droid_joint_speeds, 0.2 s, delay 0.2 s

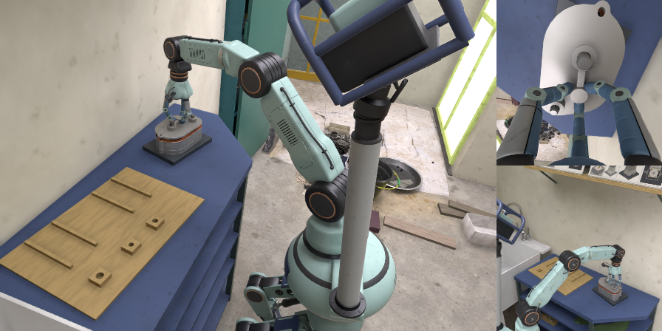R joints 28 32 59 7 80 0, 522 -267 967, -1 3 -100, 87 -49 -2, 19, tips 0 -17 146, 15 9 146, -16 9 146. Torso joints 153. Base. Camera 86 788 1607, 12 -80 -59, -97 -23 11

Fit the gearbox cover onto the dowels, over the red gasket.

[0.00, 0.01, 0.02, 0.00, -0.03, 0.00, 0.97, 0.000, 0.000, 0.000, 0.000, 0.000, 0.000, 0.000, 0.000, 0.000, 0.000, 0.000, 0.000, 0.00]
